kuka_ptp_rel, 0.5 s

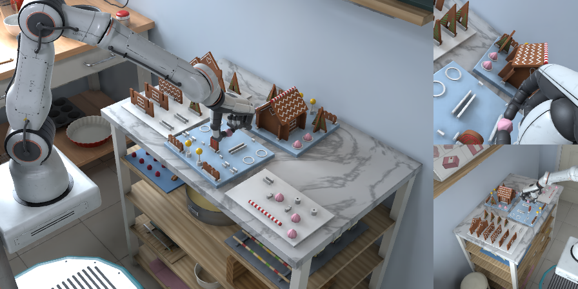R joints 35 10 115 38 35 -82, 577 -235 77, 3 -1 -100, 100 3 3, 8, tips 25 45 154, 25 86 157, 9 63 92, -15 60 82, -31 58 74. Torso joints 466. Base. Camera -323 -1167 1031, 54 59 -61, 74 -67 1

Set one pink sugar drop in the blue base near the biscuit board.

PTP_REL {A1 -12.37, A2 0.40, A3 -1.55, A4 -5.56, A5 -6.19, A6 16.17}
GRIP(0.0)
